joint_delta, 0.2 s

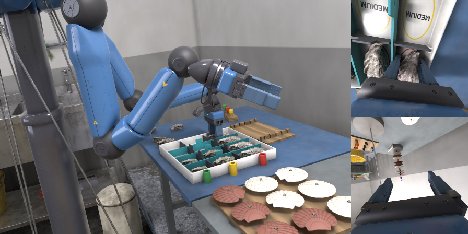R joints 32 -6 142 1 -72 0, 459 -452 327, 77 -47 -43, 52 85 0, 94. L joints -6 13 86 0 -99 14, 515 168 25, 0 1 -100, -14 99 1, 48. Torso joints 697. Base. Camera 104 -1099 501, 18 95 -26, 97 -22 -13

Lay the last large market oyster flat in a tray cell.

L500501497500502500515 B500500500
